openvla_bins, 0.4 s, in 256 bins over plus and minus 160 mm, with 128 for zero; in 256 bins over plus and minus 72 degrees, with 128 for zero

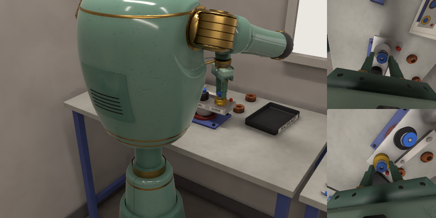R 244 -68 1529, 3 89 46, -30 -43 85, 40. L 103 -114 1626, 3 89 46, 59 -39 71, 39. Base. Camera 798, -3 -89 -46

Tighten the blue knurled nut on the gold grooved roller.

127 127 128 126 59 93 84 128 128 128 126 59 93 84 128 128 128
